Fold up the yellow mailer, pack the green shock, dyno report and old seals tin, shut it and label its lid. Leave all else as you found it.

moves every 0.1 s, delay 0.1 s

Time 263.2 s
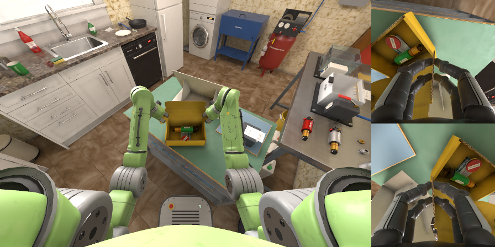C554 R536641364489593536411507456000t518493646i518506646m482507646r482493646e549611271 L469641365513593535413494549000t518507646i518494646m482493646r482507646e454613273 E500554

R491500495503522504500 L509500495504478496500
R491500496504522504500 L509500495503478496500
R491500497504523504500e495512496 L510500496503478496500e502500495
R490500497504523504500 L510500497504478496500
R491501496505521504500 L509502497505479496500
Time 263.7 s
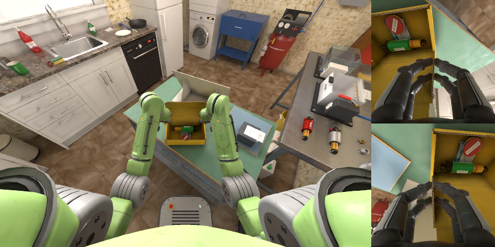C554 R532641363500590544400502496000t518493646i518506646m482507646r482493646e547616267 L473640364503590543401499510000t518507646i518494646m482493646r482507646e456614267 E500554

R493505490510515503500 L506506490510485496500
R496512483515508502500 L503513483516492497500
R498517478520502501500 L501518477520498498500
R500520476522499500500 L499521476522501500500t501484492i500521489
R501524479523497499500 L498525478523503501500
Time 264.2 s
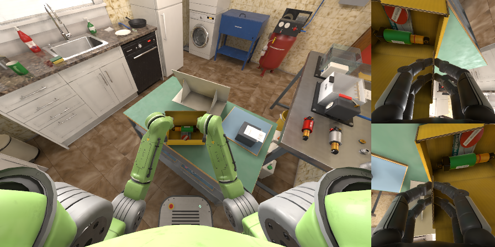C554 R530646356505577564401496513000t518493646i518506646m482506646r482493646e549625252 L475646357499577564400505492000t518507646i518494646m482493646r482507646e454621251 E500554

R502524483522496498500 L497525483522504502500
R501516490514497498500 L498517489514504502500
L499507496506502501500
hold
hold
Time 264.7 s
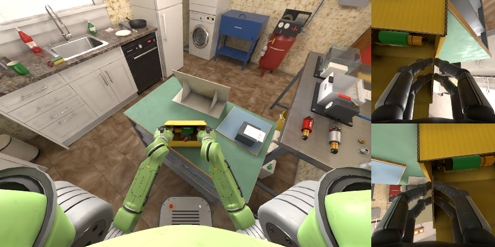C554 R530653352504559580400496508000t518493646i518506646m482506646r482493646e557631232 L474653353501559581400505498000t518507646i518494646m482493646r482506646e446627231 E500554

hold
R500500499t500512494i500484492m500483491r500515492
R499500498501500500500t500504499i500494498m500494498r500505498
R499500497501501500500t500499500i500501500m500501500r500499500
R500500496t500499500i500501500r500499500
R500501496501501500500t500499499i500502499m500502499r500499499
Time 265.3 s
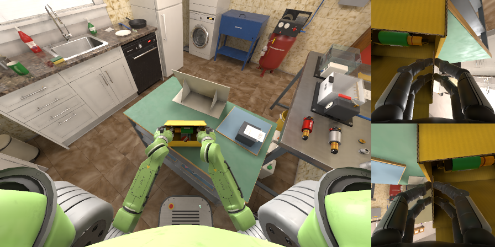C554 R530653351504559581400495508001t518491647i518507647m482508647r482491647e557631231 L474653352501559581400505498000t518507646i518494646m482493646r482506646e446627231 E500554

Rt500499499i500502499m500502499r500499499
R499501497t500495499i500507500m500506500r500495500
R499499495500501500500t500488500i500512501m500512501r500489501
R499488485t500486500i500513501m500512501r500488501
R499476476t500489499m500509500
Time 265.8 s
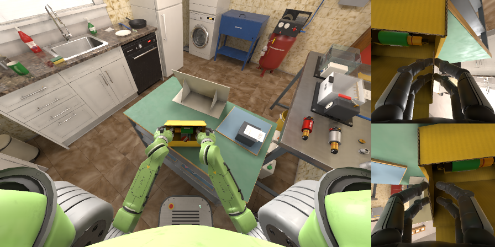C554 R530653349505558581401495510020t518480646i518516646m482516647r482483647e558631230 L474653353501559581400505498000t518507646i518494646m482493646r482506646e446627231 E500554

R498469470501500499500t500498500r500496500
R496468469501498497500t500502501
R491474477501494488500t500503501
R486481487502490479500t500502500
R484484492503488475500 L500501500
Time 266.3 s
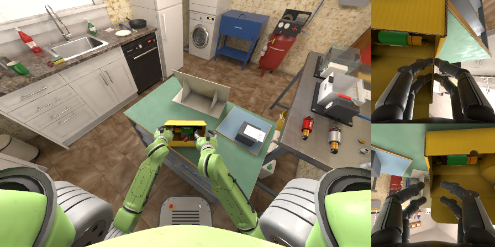C554 R527639335507556583400507504030t518476647i518523647m482523646r482477647e566626224 L474653353501559581400505498000t518507646i518494646m482493646r482506646e446627231 E500554

R483484493503487475500
R483485492503487475500
R483486492504488475500
R483486492504488475500
R483485492504488475500
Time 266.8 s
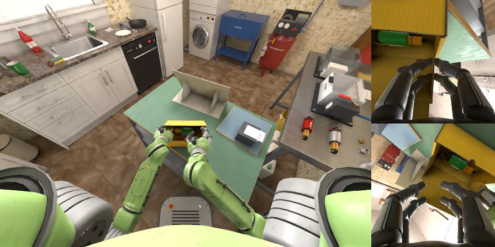C554 R518631331511546588415551484030t518477647i518523647m482523646r482477647e570624231 L474653353501559581400505498000t518507646i518494646m482493646r482506646e446627231 E500554

R483485492505488474500
R483487493506488474500
R481490498506489475500
R479494502507490475500 Lt500484491m500521488r500480489
R477497505508490475500
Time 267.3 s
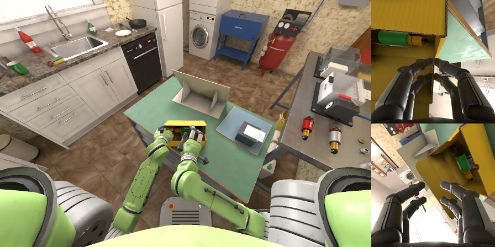C554 R508624329511532594453585476030t518477647i518523647m482523646r482477647e569622237 L474653353501559581400505498000t518507646i518494646m482493646r482506646e446627231 E500554

R476498506508490475500
R476498506508490475500
R483498504506493482500
R493499502
R499500500501499499500
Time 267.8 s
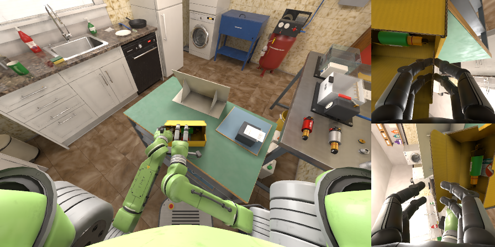C554 R498622331507517598493598484030t518477647i518523647m482523646r482477647e564624241 L475653353501559581400505498000t518507646i518494646m482493646r482506646e446627231 E500554

hold
hold
R500499500
hold
R501498503501498498500
R504496509502495495500e506504494 Le500499500
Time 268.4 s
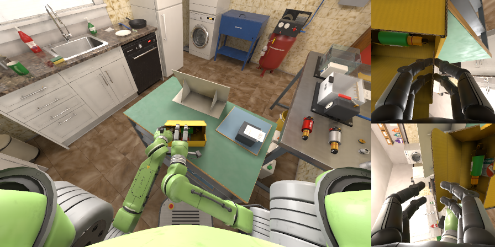C554 R498622332506516599493599484030t518477647i518523647m482523646r482477647e564624241 L474653353501559581400505498000t518507646i518494646m482493646r482506646e446627231 E500554

R506499514502495495500e504507493 Le500498500
R504508516
R501516517
R500518518
R500515514
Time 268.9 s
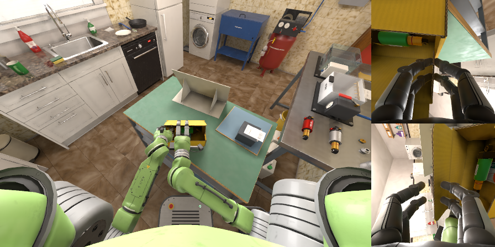C554 R499625340502514599499599486030t518477647i518523647m482523646r482477647e564626239 L474653353501559581400505498000t518507646i518494646m482493646r482506646e446626231 E500554

hold
hold
R500500499
Rt500505500i500495500m500496500r500506500
hold
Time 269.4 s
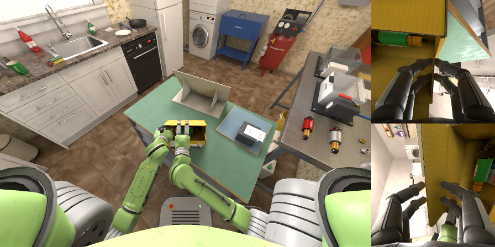C554 R499628342502514599499599486029t518477647i518523647m482523646r482478647e562627239 L474653353501559581400505498000t518507646i518494646m482493646r482506646e446626231 E500554

Rt500505500i500495500m500496500r500506500
Rt500505500i500494500m500496500r500506500
Rt500505500i500494500m500496500r500506500
Rt500505500i500494500m500496500r500506500
Rt500505500i500494500m500496500r500506500
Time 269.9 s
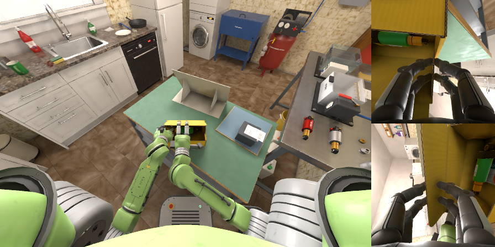C554 R499628342502514599499599486012t518486647i518514647m482516646r482487647e562627239 L474653352501559581400505498000t518507646i518494646m482493646r482506646e446626231 E500554

Rt500505500i500499499m500496500r500506499
Rt500499500m500495500r500506499
Rt500499500m500495500r500502500
Rt500507497i500490496m500493497r500508496
Rt500518492i500476489m500478489r500523487
Rt500526486i500466480m500466478r500535476
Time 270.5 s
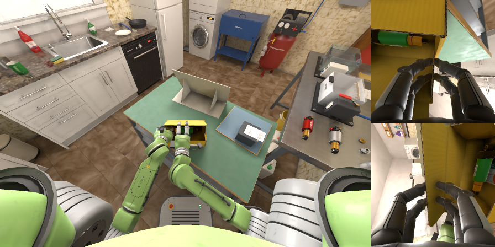C554 R499628342502514599499599486007t518489647i518511646m482512647r482492647e562627239 L474653353501559581400505498000t518507646i518494646m482493646r482506646e446626231 E500554

Rt500524486i500462476m500463475r500536474
Ri500462475r500534475
Rt500521487m500462475
hold
Rr500533476
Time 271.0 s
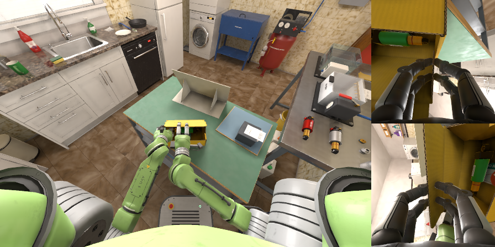C554 R499628342502515599500599485000t518495645i518511646m482511646r482496645e562627239 L474652353501559581400505498000t518507646i518494646m482493646r482507646e446626231 E500554

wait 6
Ri500462474m500462474 Lt500492496i500511496m500511495r500489495
L501503498501499500500t500501500i500501500m500501500r500499500
L501504498501498500500i500499500m500499500r500501500
L502504499t500501500i500498500m500499500r500501500
L502502499501499500500t500501499i500498499m500498499r500502499
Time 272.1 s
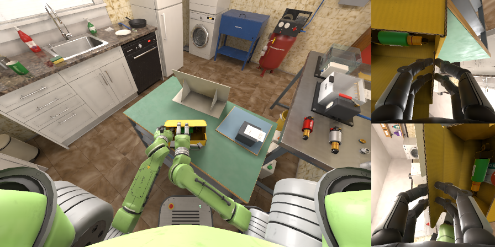C554 R499628342502515599500599485000t518495645i518510646m482511646r482496645e562627239 L475653352500559581400505497000t518509646i518493647m482492647r482508647e446626231 E500554

L501501499501499500500t500502500i500497500m500498500
L501501499t500508500i500490500m500492500r500509500
L501498497500499500500t501516500i500485500m500486500r500515500
L501487486t501522499i500482500m500482500r500518500
L500475475500499500500t500520499i500481500m500481500r500518500
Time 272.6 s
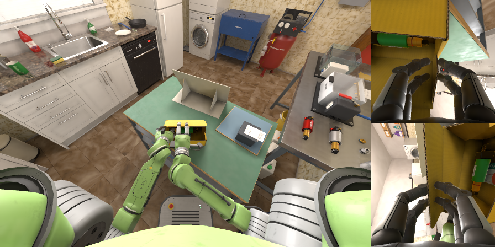C554 R499628342502515599499599485000t518495645i518510645m482510646r482495645e562627239 L475653352499558581400505495019t518519646i518484646m482484646r482517646e445627231 E500554

L495468472499499500500t500515500i500481500m500481500r500518500
L487468478495499500500t500509501i500485500m500484500r500515500
L472476498489498501500
Rt500520488i500462474m500464475r500533477 L458485518483497502500
L454490529480497502500i500498500
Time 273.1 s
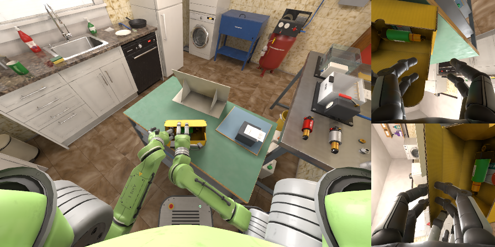C554 R499628342502515599499599485000t518495645i518510645m482510646r482496645e562627239 L469640343497564577400504493067t519542647i518459647m482459646r482541647e444621226 E500554

Ri500463474m500467477r500535474 L458491535480498501500
Rt500523487i500465476m500474483r500538472 L476496544480499500500
Rt500524486i500467477r500540470 L495506551479499500500
L508509555479500500500
L515510554480501500500
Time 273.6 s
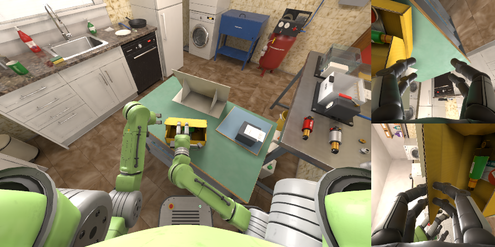C554 R499628342502515599499599485000t518493646i518507645m482505643r482492648e562627239 L454640362494587549401498490069t519543647i518457647m482457646r482543646e453614260 E500554

L528509545482502499500
L541508535483502498500
L550508528483503497500
Ri500467476m500474484r500540469 L552509524484504497500
L550515518487504497500
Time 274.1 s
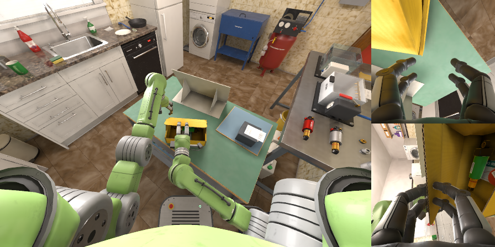C554 R499628342502515599499599485000t518493646i518507645m482505643r482492648e562627238 L470646383496599515400497495069t519543647i518457647m482457646r482543646e460596298 E500554

L545524512491502497500
L539535503496501498500
Rm500475485r500540468 L532541496
L521536491
L510524490
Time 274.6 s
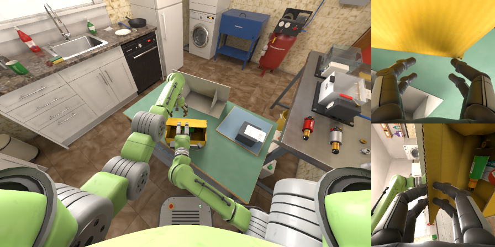C554 R499628342502515599499599485000t518493646i518507645m482505643r482492648e562627238 L491661387499600499400499499070t519543647i518457647m482457646r482543646e471590313 E500554

Rm500475486r500539470 L503512493
L501505496
Rr500540468 Le500519500
hold
hold
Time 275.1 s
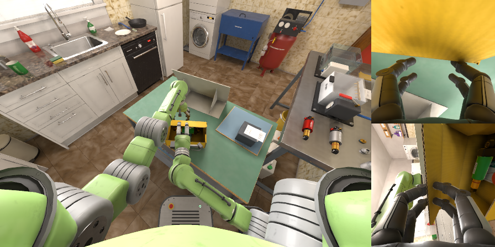C554 R499628342502515599499599485000t518493646i518507645m482506643r482493647e562627238 L494667385500600500400500499070t519543647i518457647m482457646r482543646e472594312 E500554

Rm500476487r500539469
R500501498505501499500 L501499498500501500500
R500503497511502499500 L505499498500503500500
R500506495516504498500e500505501 L508499497500505500500t500500499e504505501
R500506495518505498500t500524485m500477488r500540468e498502502 L508499497500506500500e504507500
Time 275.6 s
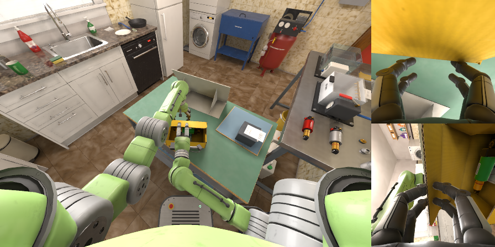C554 R499629341504506600499600494000t518493646i518507645m482506643r482493647e562628238 L496667385500600500400500502070t519543647i518457647m482457646r482543646e473594312 E500554

R499509493517503499500e496502503 L506500497500505500500e502505500
R498513489513501499500 L503499498
R498517488508501499500r500541466
R499519490506501499500 Lt500500501
R499521494m500477489r500540468
